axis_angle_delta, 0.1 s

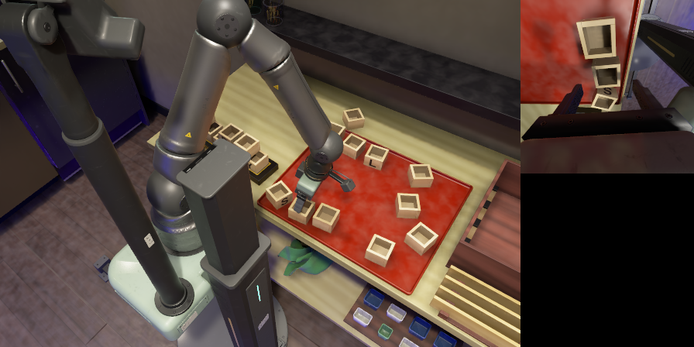R -134 -277 882, 21 3 -98, -12 99 0, 84. Base. Camera -509 296 1795, 44 -47 -76, -78 -62 -7

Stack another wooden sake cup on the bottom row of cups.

position: 0.7 0.1 -3.5; rotation: 0.01 1.00 0.01 0.7
base: 0.0 0.0 0.0
